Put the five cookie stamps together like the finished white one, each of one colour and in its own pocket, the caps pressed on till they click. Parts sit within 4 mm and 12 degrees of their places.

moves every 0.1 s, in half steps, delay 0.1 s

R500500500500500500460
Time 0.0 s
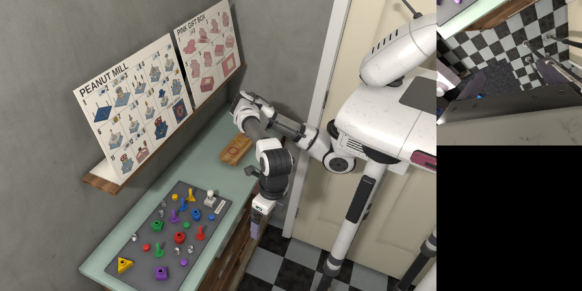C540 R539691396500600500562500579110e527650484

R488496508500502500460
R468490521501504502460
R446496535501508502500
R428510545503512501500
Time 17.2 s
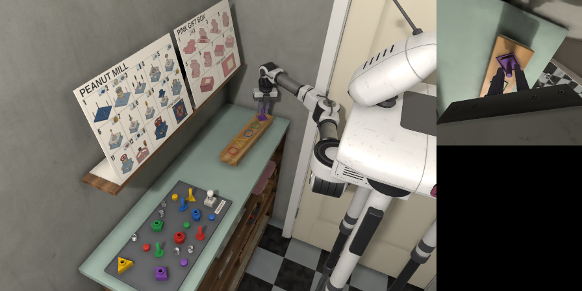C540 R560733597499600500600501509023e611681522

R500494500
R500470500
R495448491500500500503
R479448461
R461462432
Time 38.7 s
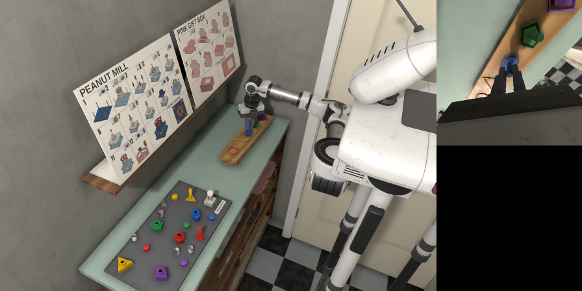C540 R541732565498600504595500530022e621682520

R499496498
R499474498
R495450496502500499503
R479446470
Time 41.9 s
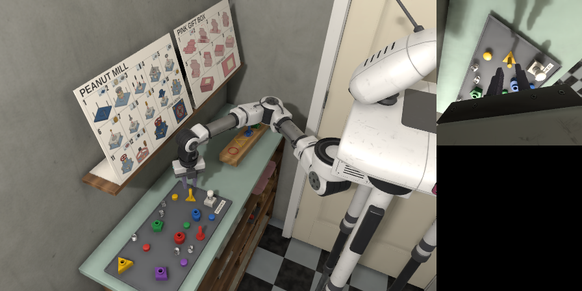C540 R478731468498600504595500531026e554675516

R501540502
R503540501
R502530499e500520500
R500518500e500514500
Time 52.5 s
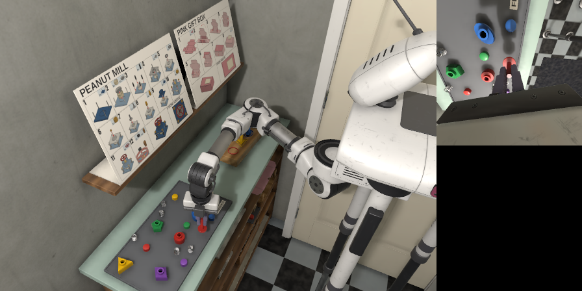C540 R493733429500600499599500485011e538670506

R549478587e598496554
R545484592e601500548
R543486595e604504541
R541488596
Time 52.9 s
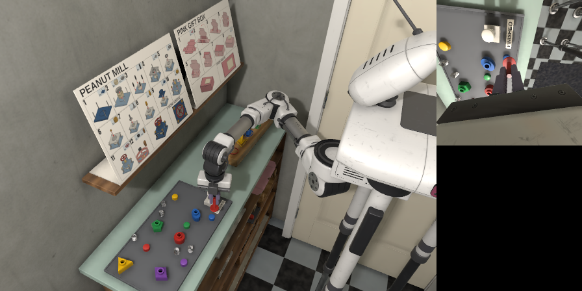C540 R503728448500600499599500485011e559670517

R541490596
R539492597
R535494599
R534496600
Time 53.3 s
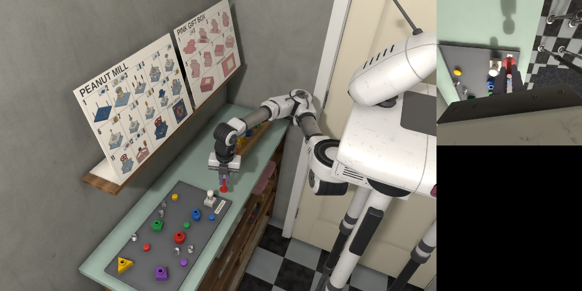C540 R511726469500600499599500485011e582671523

R533498598
R531498599
R529500600
R526502602
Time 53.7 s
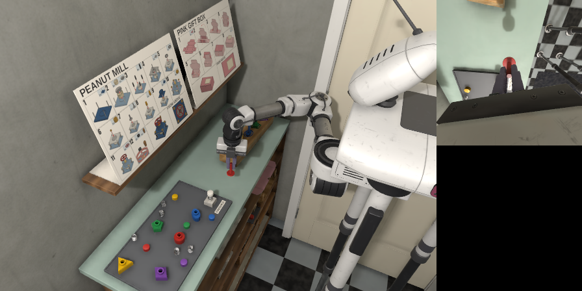C540 R518725491500600499599500485011e601674523

R524504603
R519506603
R514508602e525514496
R508510595e511518499
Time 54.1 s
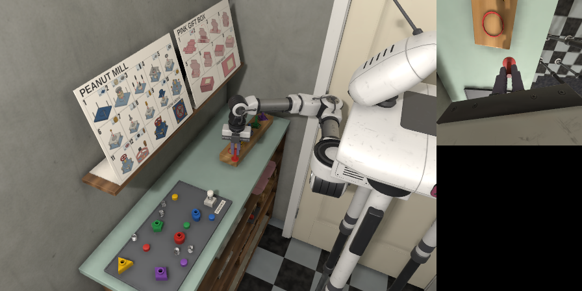C540 R523726513500600499599500485011e612676522

R501512586e498512501
R493514567
R487512548
R490508524
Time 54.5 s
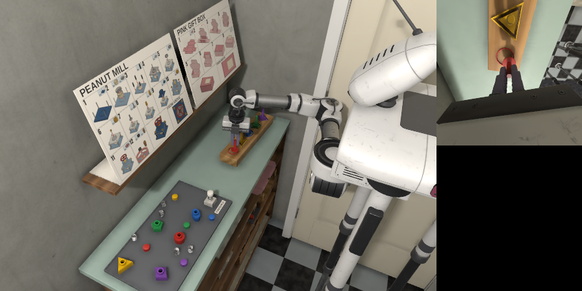C540 R523729530500600499599500485011e613679522

hold
R500500500
R500498500
hold
hold
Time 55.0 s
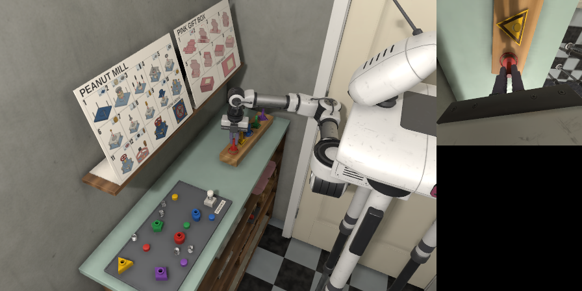C540 R522729532500600499599500485011e612679522

R500506500
R500512500
R500514500
R500512500
R500508500
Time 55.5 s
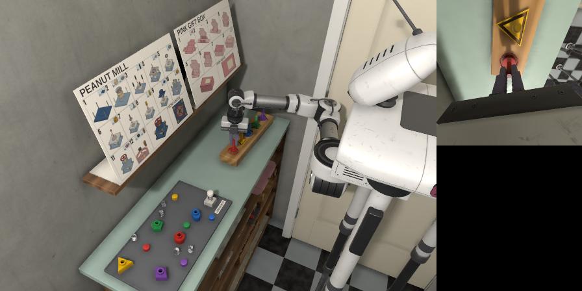C540 R522731532500600499599500485011e612680522

R500506500
hold
hold
hold
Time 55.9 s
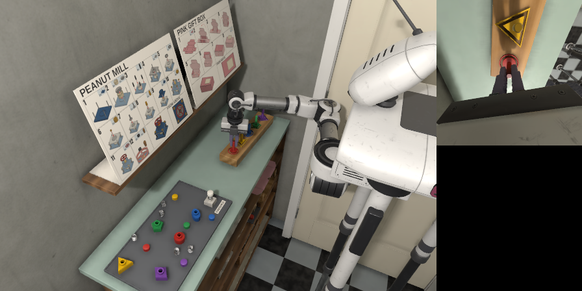C540 R522733532500600499599500485011e612681522

R500502500500500500512
hold
hold
hold
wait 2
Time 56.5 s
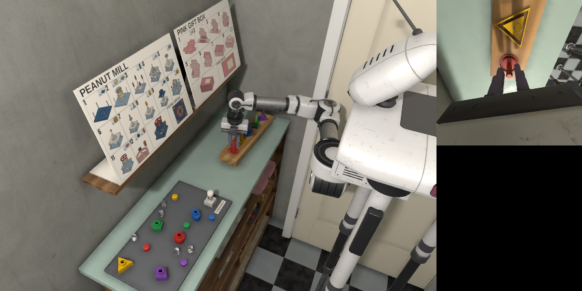C540 R522733532500600499599500485023e612681522

R500484500
R500456500
R491444480500500500512
R475454445
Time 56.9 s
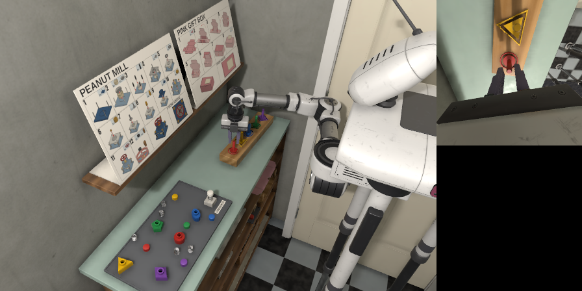C540 R522727532499600499599500485023e612679522

R461472416500502500500
R457484403
R456494399
R456500399500502500500
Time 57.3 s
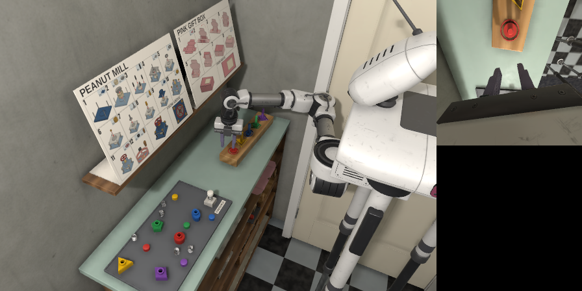C540 R514721514500600500599500485035e605674523

R456502399
R456504399
R456506399498502501500
R454508398
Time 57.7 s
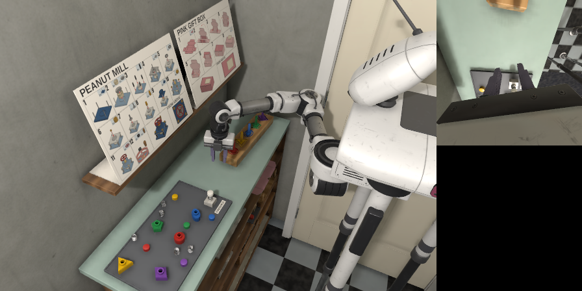C540 R504722492500600500599500483035e591671524

R454508398
R456508399500502500500
R456510399
R456510399e405500472
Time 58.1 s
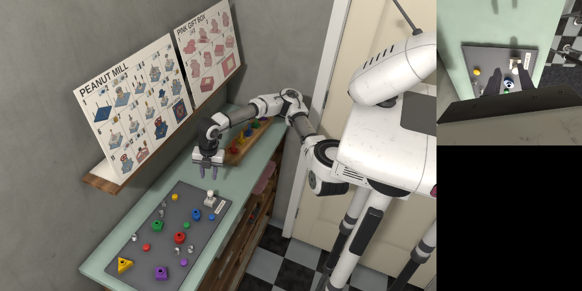C540 R495724469500600500598500482035e572670521

R456512399e404504466
R456512399498502501500e404502457
R455512399e408502452
R456514401500502500500
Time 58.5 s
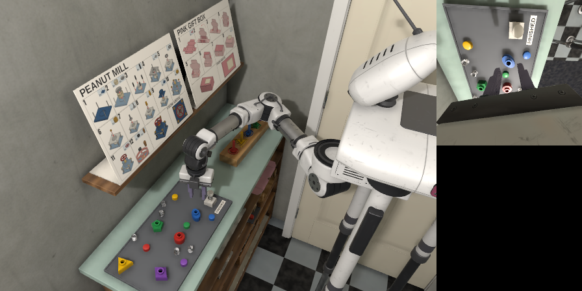C540 R485726447500600499598500481035e551669514

R457516400
R456516399
R456516399499502503500
R456516399
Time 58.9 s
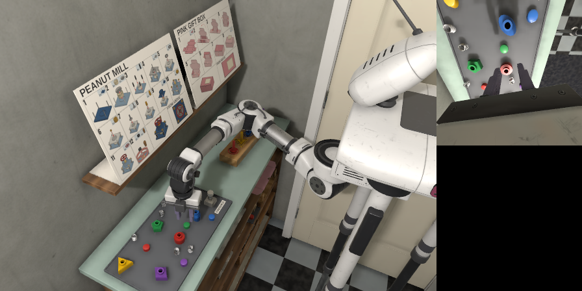C540 R476730426501600500598499480035e532670500

R457518400500502500500
R457518400
R459520404
R460520410498502501500
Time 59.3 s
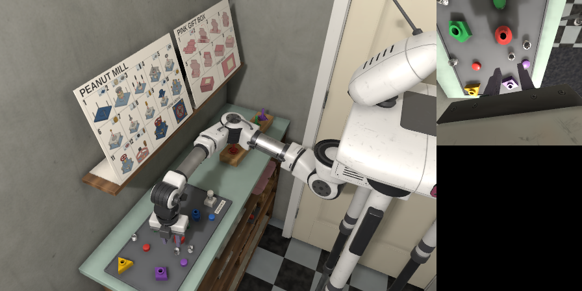C540 R467734404501600500598499479035e516672483

R465520423
R475520441
R484514463
hold
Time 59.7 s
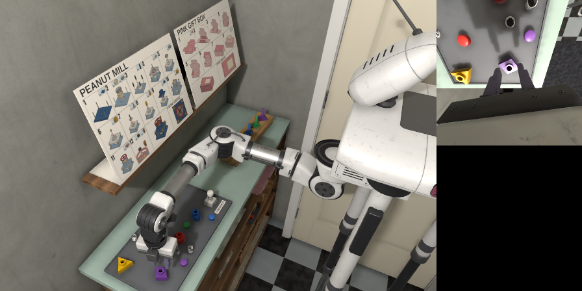C540 R460738389501600499598499478035e508675467

R499500498501500502500
hold
hold
R500510500
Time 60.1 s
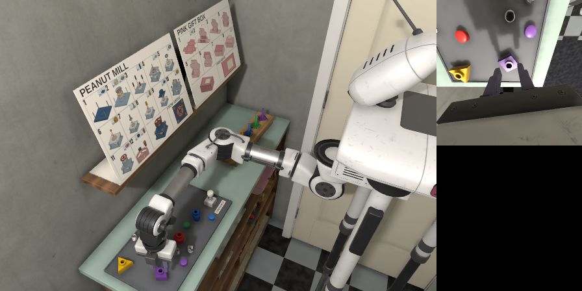C540 R460738388500600500598500478035e507675465

R500518500
R500522500
R500522500
R500518500
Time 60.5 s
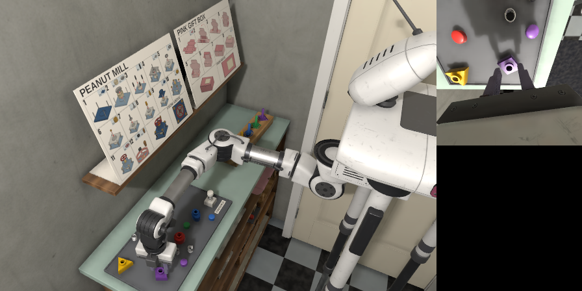C540 R460742388500600500598500478035e507676465

R500510500
R500504500
hold
R500500500500500500465
hold
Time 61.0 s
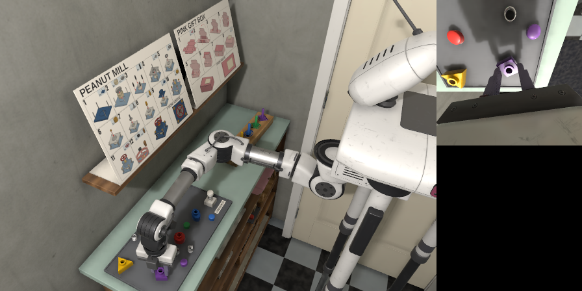C540 R460744388500600500598500478035e507678465

hold
hold
hold
hold
hold
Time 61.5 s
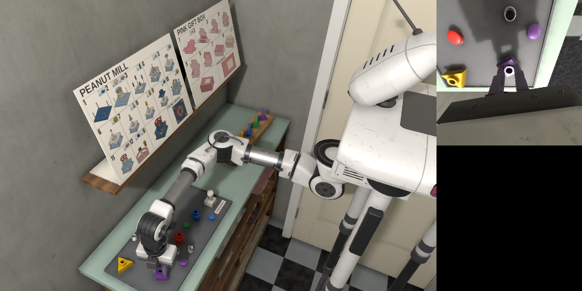C540 R460744388500600500598500478021e507678465

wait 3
R500474500
R504448507
R517444536
R534456570500498500500
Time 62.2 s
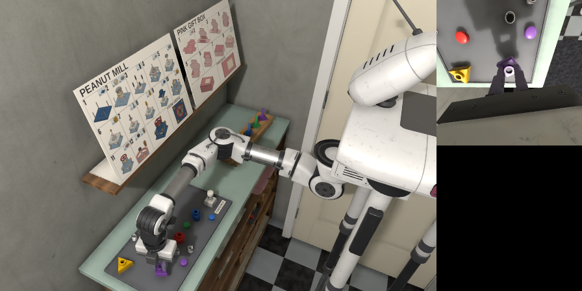C540 R461737389500600500598500478021e507675465

R541466589e545484587
R546472593e553488590
R546476593e557490585
R547480595502498499500
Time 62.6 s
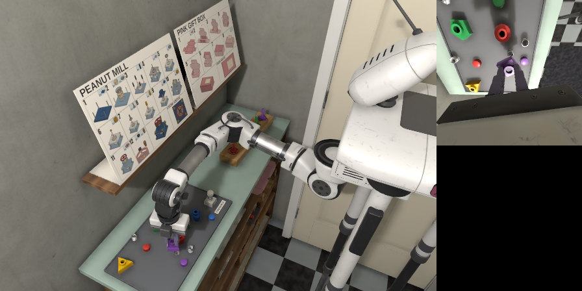C540 R470730408499600499598500479021e517670483

R545482596
R545482596499498498500
R546482593499498498500
R547484595
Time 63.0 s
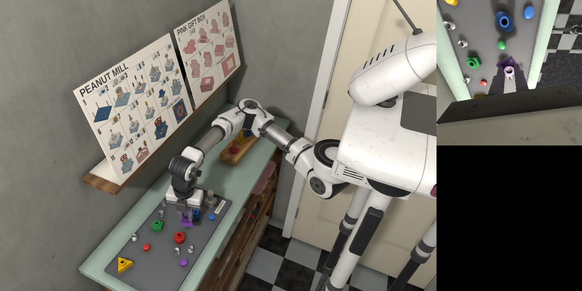C540 R479726429500600499598500480021e532668500

R545484596502498499500
R545486596
R547486595500498500500
R547488595
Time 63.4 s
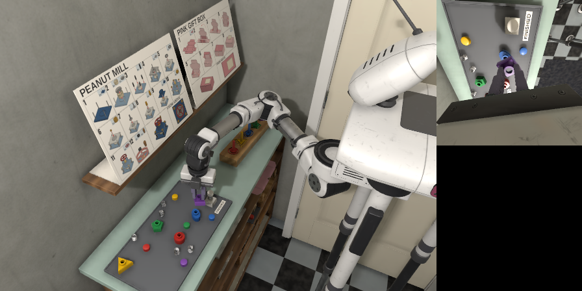C540 R489722449499600500598501481021e550667513

R545488596501498497500
R545488596501498497500e590510528
R545488596500498500500e592514523
R547490595e594512518
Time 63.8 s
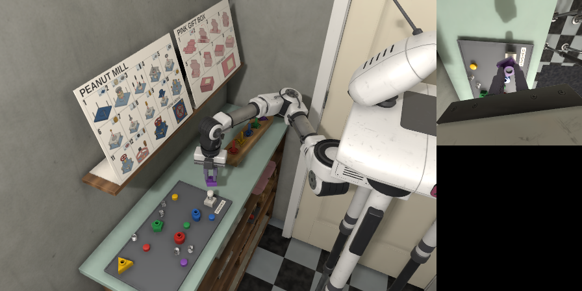C540 R499720470500600499599500483021e571669521

R547490595502498499500e588510511
R545490596
R545492596
R546492598500498500500
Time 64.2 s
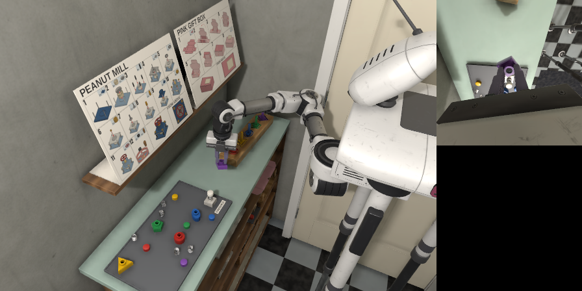C540 R509717491499600500599501484021e591671524

R548492597
R547492595500498500500e570476487
R545492596e562468485
R545492596502498499500e548488488
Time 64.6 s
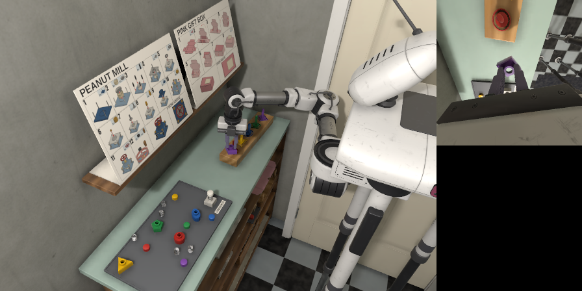C540 R519716512499600499599501486021e607671522

R545494596
R548496597
R548496597500498500500
R547496595
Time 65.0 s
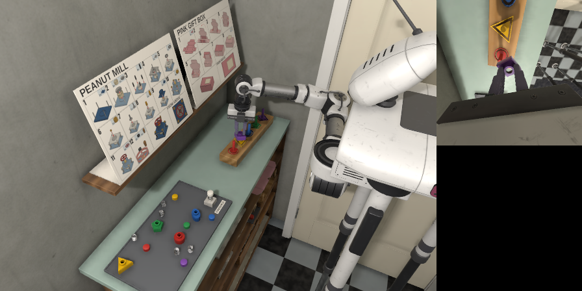C540 R529715533499600500599501487021e617670520

R545496596
R545498596502498499500
R547500595
R547500595
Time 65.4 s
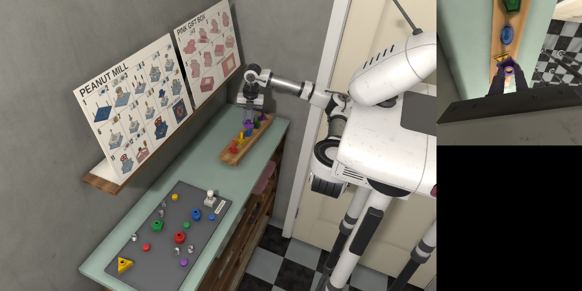C540 R539714554499600499599501488021e621671519

R545502596502498499500
R545502596
R545504596
R544506594501498502500
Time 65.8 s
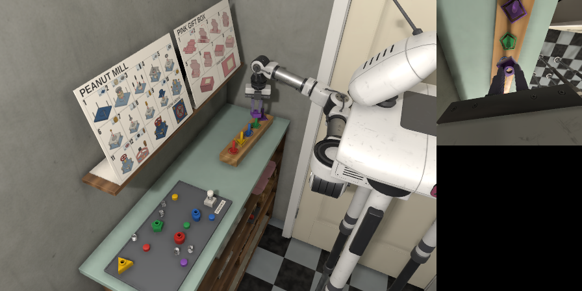C540 R549714575500600499599500489021e620672519

R541510589
R537514580502498499500
R528516564
R520514546
